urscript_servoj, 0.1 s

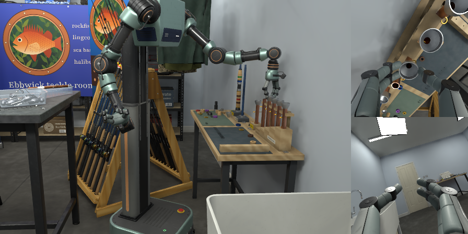R joints -41 7 69 67 103 81, 80 -489 225, 29 -84 45, -86 -44 -27, 31, tips 0 -25 145, 12 23 147, -12 23 147. L joints 43 1 56 2 -100 58, 623 247 240, -2 -1 -100, -53 -85 2, 32, tips 0 25 145, 12 -24 146, -12 -25 146. Torso joints 905. Base. Camera 831 -1516 496, -40 89 -22, 91 41 1
servoj([-0.7092, 0.1170, 1.2108, 1.1766, 1.7957, 1.4123]) # right
rq_move(193) # right
set_thumb([0.000, -0.025, 0.145]) # right
set_index([0.012, 0.023, 0.147]) # right
set_middle([-0.012, 0.023, 0.147]) # right
servoj([0.7476, 0.0228, 0.9777, 0.0266, -1.7427, 1.0065]) # left
rq_move(191) # left
set_thumb([0.000, 0.025, 0.145]) # left
set_index([0.012, -0.024, 0.146]) # left
set_middle([-0.012, -0.025, 0.146]) # left
set_torso([0.905])
set_base([0.000, 0.000, 0.0000])

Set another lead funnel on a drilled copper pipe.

servoj([-0.7101, 0.1170, 1.2114, 1.1767, 1.7959, 1.4129]) # right
rq_move(192) # right
set_index([0.012, 0.024, 0.147]) # right
servoj([0.7456, 0.0228, 0.9803, 0.0264, -1.7437, 1.0068]) # left
rq_move(192) # left
set_thumb([0.000, 0.027, 0.145]) # left
set_base([0.000, 0.000, -0.0001])
